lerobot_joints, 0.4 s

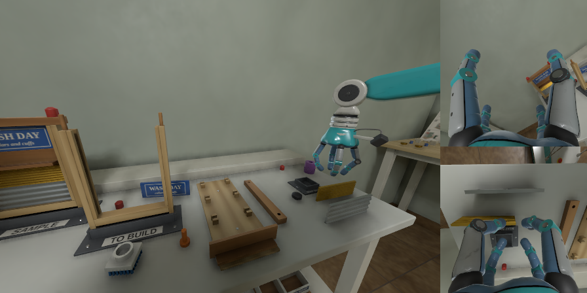R joints -17 89 6 105 91 -80 -17, 294 -560 120, -3 7 -100, 90 44 1, 39, tips 0 -26 123, 26 0 123, 0 26 123, -26 0 123. L joints 19 73 36 142 -109 65 -47, 388 323 533, 93 -36 -7, -36 -93 8, 126, tips 0 73 123, 73 0 123, 0 -73 123, -73 0 123. Torso joints 484. Base. Head -34 17. Camera 153 -53 317, 79 -54 -30, -57 -82 0
{"right_j1.pos": -17.4, "right_j2.pos": 89.0, "right_j3.pos": 6.0, "right_j4.pos": 105.2, "right_j5.pos": 90.9, "right_j6.pos": -79.8, "right_j7.pos": -17.0, "right_grip.pos": 31, "right_thumb_x.pos": 0.0, "right_thumb_y.pos": -26.0, "right_thumb_z.pos": 123.0, "right_index_x.pos": 26.2, "right_index_y.pos": 0.0, "right_index_z.pos": 123.2, "right_middle_x.pos": 0.0, "right_middle_y.pos": 26.2, "right_middle_z.pos": 123.2, "right_ring_x.pos": -26.2, "right_ring_y.pos": 0.0, "right_ring_z.pos": 123.2, "left_j1.pos": 19.4, "left_j2.pos": 73.4, "left_j3.pos": 35.6, "left_j4.pos": 142.4, "left_j5.pos": -108.5, "left_j6.pos": 65.2, "left_j7.pos": -47.2, "left_grip.pos": 100, "left_thumb_x.pos": 0.0, "left_thumb_y.pos": 72.7, "left_thumb_z.pos": 123.1, "left_index_x.pos": 72.8, "left_index_y.pos": 0.0, "left_index_z.pos": 123.1, "left_middle_x.pos": 0.0, "left_middle_y.pos": -72.8, "left_middle_z.pos": 123.1, "left_ring_x.pos": -72.8, "left_ring_y.pos": 0.0, "left_ring_z.pos": 123.1, "t1.pos": 483.5, "forward.pos": 0.0, "left.pos": 0.0, "turn_left.pos": 0.0, "pan.pos": -34.4, "tilt.pos": 17.2}

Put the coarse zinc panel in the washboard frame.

{"right_j1.pos": -32.5, "right_j2.pos": 84.9, "right_j3.pos": 17.3, "right_j4.pos": 112.2, "right_j5.pos": 83.2, "right_j6.pos": -77.0, "right_j7.pos": -16.0, "right_grip.pos": 31, "right_thumb_x.pos": 0.0, "right_thumb_y.pos": -25.8, "right_thumb_z.pos": 122.8, "right_index_x.pos": 26.6, "right_index_y.pos": 0.0, "right_index_z.pos": 123.3, "right_middle_x.pos": 0.0, "right_middle_y.pos": 26.6, "right_middle_z.pos": 123.3, "right_ring_x.pos": -26.6, "right_ring_y.pos": 0.0, "right_ring_z.pos": 123.3, "left_j1.pos": 18.8, "left_j2.pos": 72.7, "left_j3.pos": 35.6, "left_j4.pos": 142.9, "left_j5.pos": -109.1, "left_j6.pos": 65.2, "left_j7.pos": -47.4, "left_grip.pos": 100, "left_thumb_x.pos": 0.0, "left_thumb_y.pos": 72.7, "left_thumb_z.pos": 123.1, "left_index_x.pos": 72.8, "left_index_y.pos": 0.0, "left_index_z.pos": 123.1, "left_middle_x.pos": 0.0, "left_middle_y.pos": -72.8, "left_middle_z.pos": 123.1, "left_ring_x.pos": -72.8, "left_ring_y.pos": 0.0, "left_ring_z.pos": 123.1, "t1.pos": 488.1, "forward.pos": 0.2, "left.pos": 0.0, "turn_left.pos": 0.0, "pan.pos": -34.4, "tilt.pos": 17.2}
